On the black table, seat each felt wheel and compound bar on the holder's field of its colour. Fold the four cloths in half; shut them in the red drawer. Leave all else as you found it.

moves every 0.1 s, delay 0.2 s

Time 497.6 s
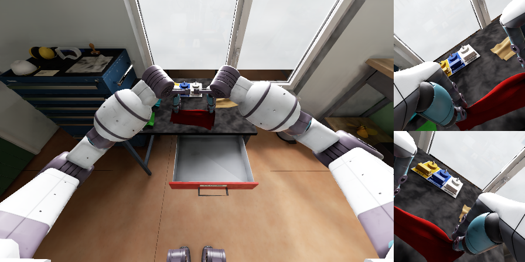C552 R517615383500600500500500600000t521549655i531565656m506562654e616590303 L472614383500600501500501400000t522452654i531435655m506437654e388607292 E500552

hold
hold
R501500498 L500500499
R501500496 L501500496
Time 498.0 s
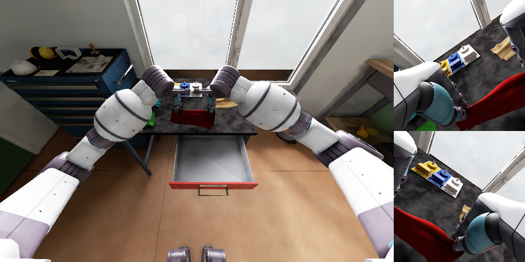C552 R517615383500600500500500600000t521549655i531565656m506562654e616590303 L472614383500600501500501400000t522452654i531435655m506437654e388607292 E500552

R503499492499500500500 L503500492499500500500
R504499488 L504499488
R506499483498500500500e510497495 L506499483498500500500
R507499480 L507499479
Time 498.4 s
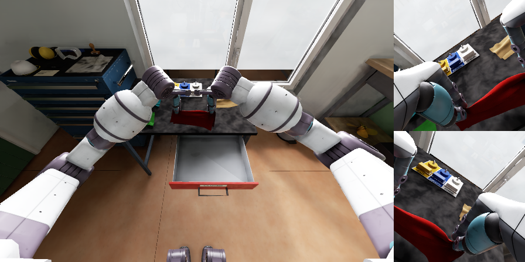C552 R518615381500600499500501600000t521549655i531565656m506562654e617590302 L472614381500600500500500400000t522452654i531435655m506437654e388608292 E500552

R508498479498500500500 L508499478497500500500e500501498
R507499478497500500500 L507498478e500500499
R508499478 L507498478497500500500
R507500478497500500500 L507500478
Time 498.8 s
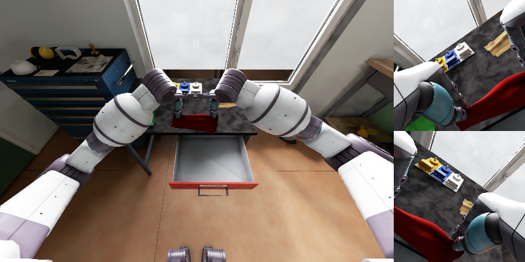C552 R521615373500600497500503600000t521549655i531565656m506562654e622590300 L475613373500600497500497400000t522452654i531435655m506437654e388609291 E500552

R508498479 L508499479498500500500
R508500479497500500500 L508501479497500501500
R509503479497500499500 L509503480497500501500
R509506481496500499500 L510505481496500500500
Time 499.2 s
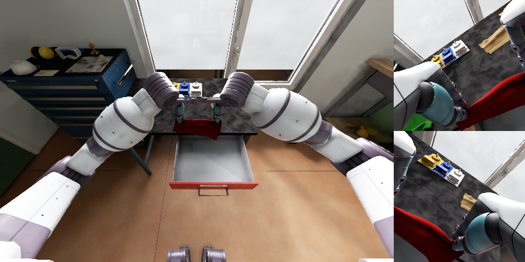C552 R524614364499600494500506600000t521549655i531565656m506562654e626589295 L478613363501600495500495400000t522452654i531435655m506437654e388610290 E500552

R510509482496500500500 L510508482496500500500
R510509482496500500500e512498488 L510510482496500500500
R511509483496500500500e513496488 L511510482496500500500
R510509483496500500500 L511509482496500500500
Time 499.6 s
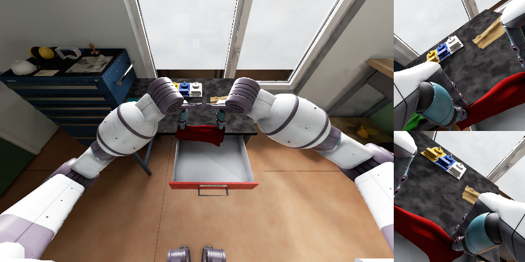C552 R528617355500599490500510599000t521549655i531565656m506562654e630590291 L482616355500600490500490400000t522452654i531435655m506437654e391613289 E500552

R510510482496500500500 L510510483496500500500
R510510482496500500500 L510510483496500501500e505504499
R511509483496500500500 L511510483496500501500e500498503
R511510483496500500500 L511509483497500500500e495492506
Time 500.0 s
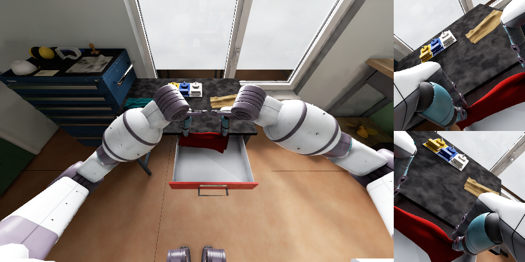C552 R532621348500599485500515599000t521549655i531565656m506562654e635589285 L486620348500599485500485401000t522452654i531435655m506437654e394616287 E500552

R511510483496500500500 L510510482496500500500e492490507
R510510482497500500500 L509509482496500500500e492488508
R508510481497500500500 L508509482496500500500e491487507
R506511481497500500500 L506511481e490489504
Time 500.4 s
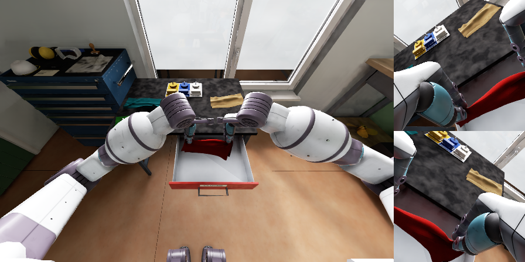C552 R537625341500598480500520598000t521549655i531565656m506562654e640589280 L491624340500598480500480402000t522452654i531435655m506437654e393614289 E500552

R503511481 L504511480498500499500e492496498
R502512480 L501512480
R501512480499500500500 L501512480498500500500
R501512479 L501512479
